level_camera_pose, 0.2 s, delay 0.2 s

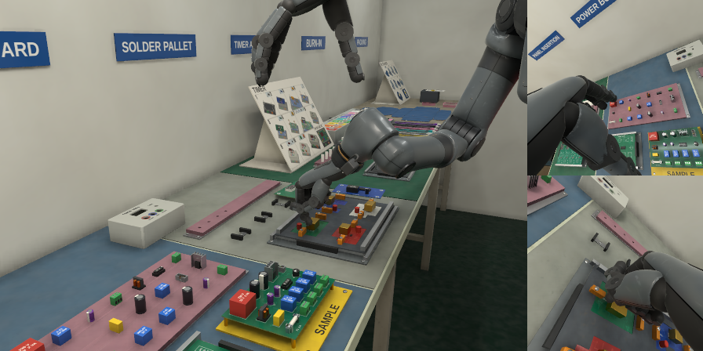R 104 355 839, 3 100 5, -85 0 53, 0, tips 43 82 85, 24 57 124, 6 36 73, -12 33 68. L 58 39 567, 0 100 0, 100 0 -3, 96, tips 17 13 122, 29 -106 123, 6 -107 125, -18 -107 121. Base. Camera 401, 0 30 96, 100 1 0
R526589460503600505415500553000t500500500i500500500m500500500r500500500 L515510392500600500600500497096t500500500i500500500m500500500r500500500 B500500500

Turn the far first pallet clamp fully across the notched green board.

R535588481503600506415500553000i500489497
